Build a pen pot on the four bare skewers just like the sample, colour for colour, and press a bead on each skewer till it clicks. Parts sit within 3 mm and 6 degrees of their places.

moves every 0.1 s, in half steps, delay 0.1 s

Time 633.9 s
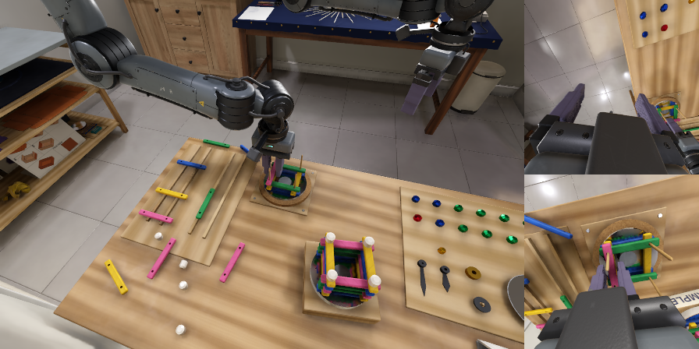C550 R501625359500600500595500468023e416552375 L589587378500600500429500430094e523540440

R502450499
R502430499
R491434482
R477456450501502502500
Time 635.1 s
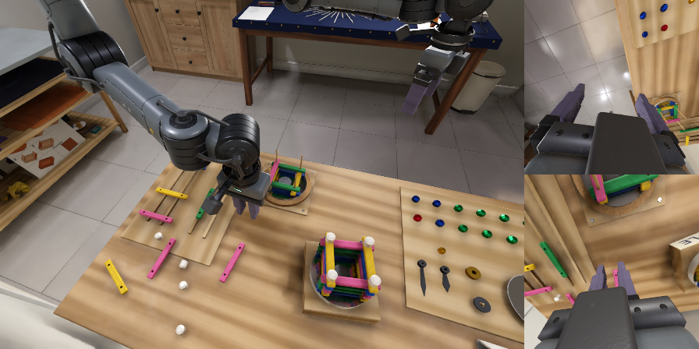C550 R484621321500600500592500460023e413552368 L589587378500600500429500430094e523540440

R464536418500506500500
R475520443
R486508469
R495502489
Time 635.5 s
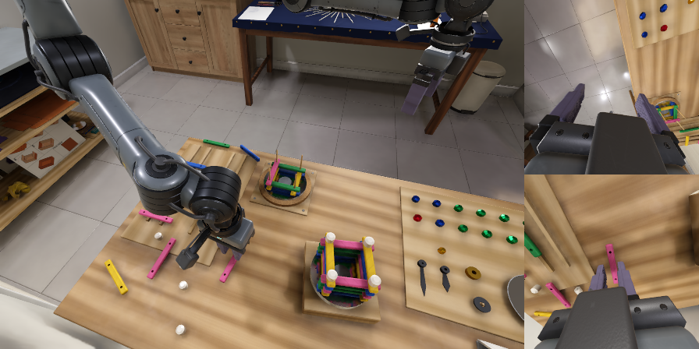C550 R477629303499600501590501457023e413548355 L589587378500600500429500430094e523540440

hold
hold
R500500500
R499510498
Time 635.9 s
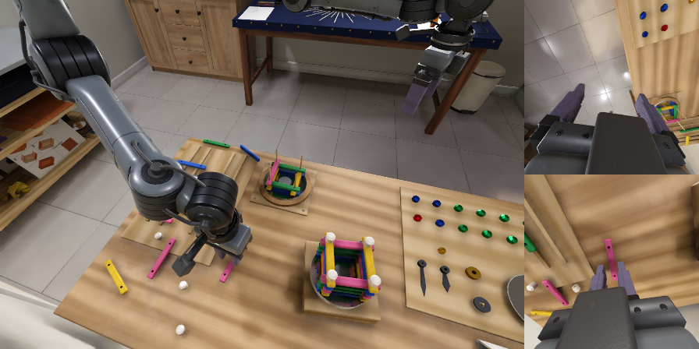C550 R476630302500600501590501457023e413547354 L589587378500600500429500430094e523540440

R500524500
R500534500
R500536500499502498500
R498528501
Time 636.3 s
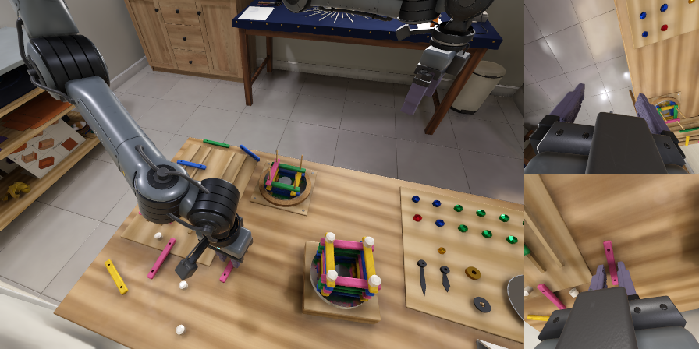C550 R476635302499600501590501457023e413546352 L589587378500600500429500430094e523540440

R498512501498500501500
hold
R502500499500500500500
R500500500500500500487
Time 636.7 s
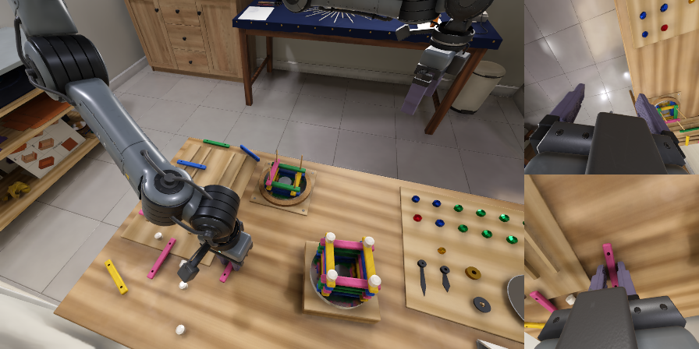C550 R476638302500600500590500456023e414546351 L589587378500600500429500430094e523540440

hold
hold
hold
hold
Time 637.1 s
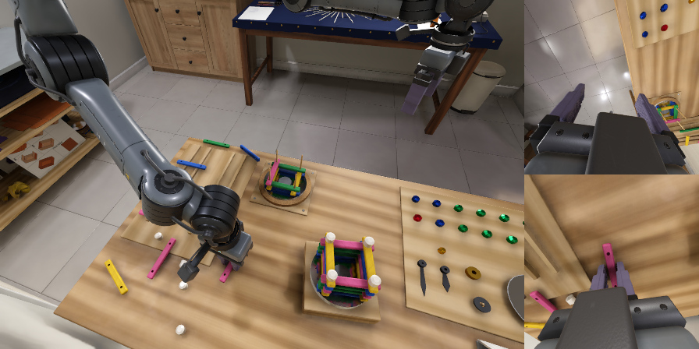C550 R476638302500600500590500456013e414546351 L589587378500600500429500430094e523540440

hold
R500500500500500500497
R500500500500500500497
R500500500500500500497
R500500500500500500506
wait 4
R508482508
R515460519
R528436536502498499500
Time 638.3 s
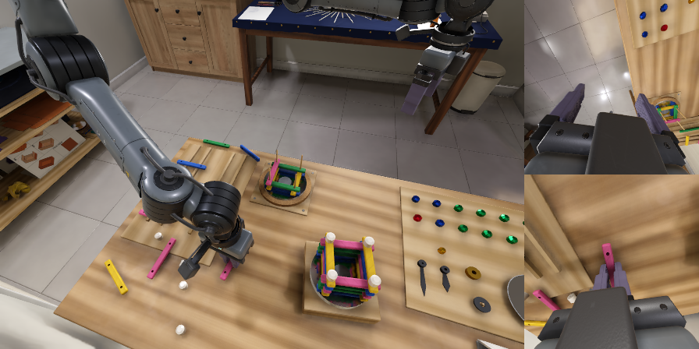C550 R477635303500600499590500456013e413546352 L589587378500600500429500430094e523540440

R538418550502496499500e515518556
R552414563500494500500
R559422575501494502500
R568434584501494502500
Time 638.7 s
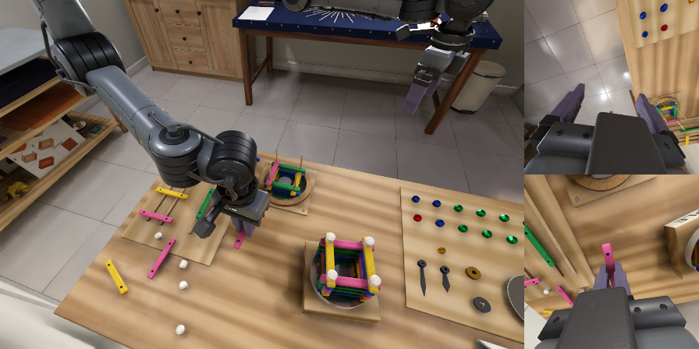C550 R486618315501600500591499459013e415550363 L589587378500600500429500430094e523540440

R573448588500494500500
R574466594500492500500
R575482598502492501500
R577498596502492499500
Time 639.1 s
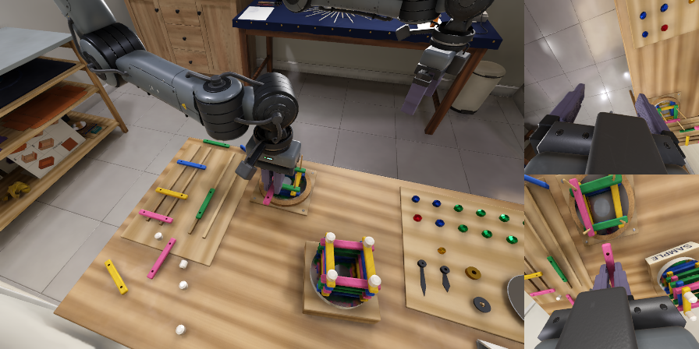C550 R502608335500600500593500464013e423550373 L589587378500600500429500430094e523540440

R573510588500494500500
R553514567500496500500
R534512543
R515508519501498498500
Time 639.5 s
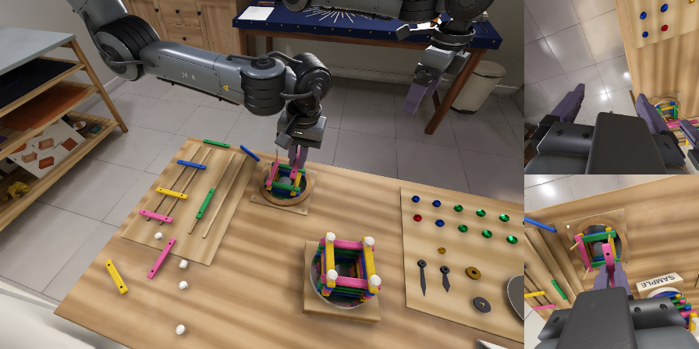C550 R516610352499600500595501468013e431548374 L589586378500600500429500430094e523540440

R505502505
hold
hold
R500504500
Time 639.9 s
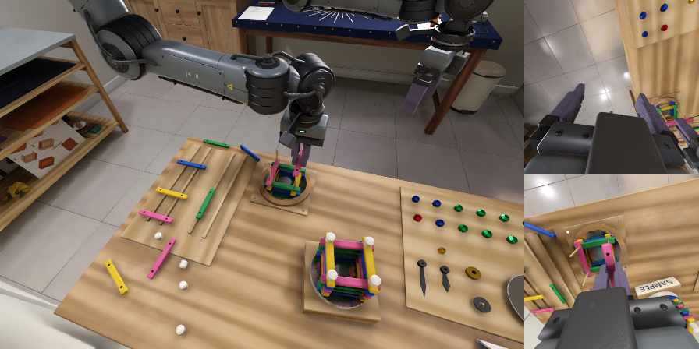C550 R517610353500600500595500469013e432547374 L589587378500600500429500430094e523540440

R500508500
R500514500
R500520500
R498522501
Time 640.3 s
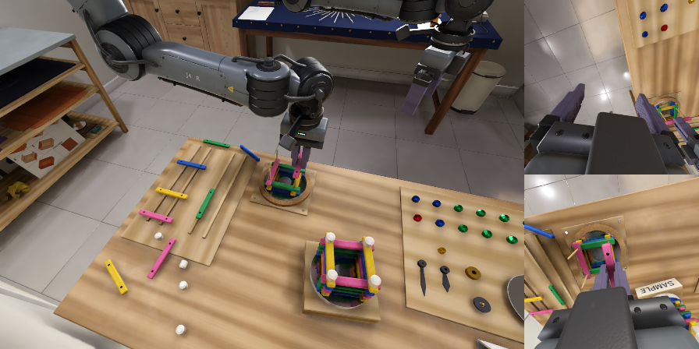C550 R517613354500600500595500469013e432547373 L589587378500600500429500430094e523540440

R500526500
R500540500
R500548500
R500540500
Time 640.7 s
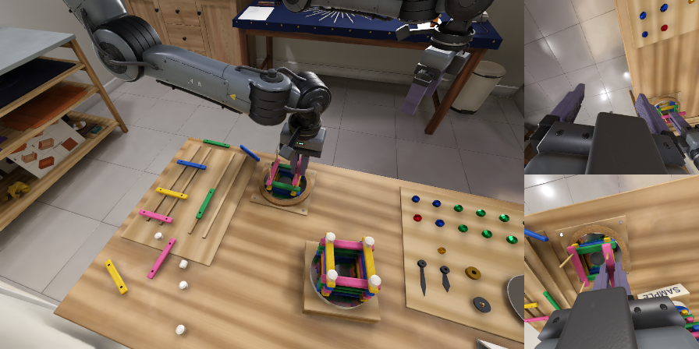C550 R517620354500600500595500469013e433546370 L589587378500600500429500430094e523540440

R500528500
R500514500
hold
hold
